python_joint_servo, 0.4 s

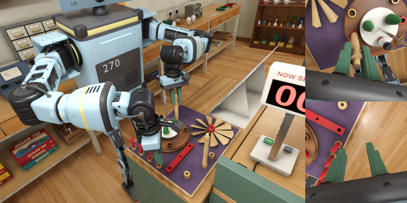R joints 97 37 -92 82 90 -79 2, 547 -208 173, 10 10 -99, 68 -73 -1, 35. L joints 85 24 -78 109 75 -96 56, 403 47 180, 12 -6 -99, -45 -89 0, 17. Torso joints 516. Base. Camera 846 -459 665, -63 52 -58, 69 71 -10
right.servo_j([1.693, 0.642, -1.604, 1.437, 1.566, -1.384, 0.042])
right.gripper.move(0.035)
left.servo_j([1.492, 0.411, -1.361, 1.911, 1.307, -1.673, 0.982])
left.gripper.move(0.017)
torso.move(0.516)
base.move(0.000, 0.000, 0.000)

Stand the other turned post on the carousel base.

left.servo_j([1.493, 0.411, -1.361, 1.912, 1.306, -1.673, 0.982])
left.gripper.move(0.032)
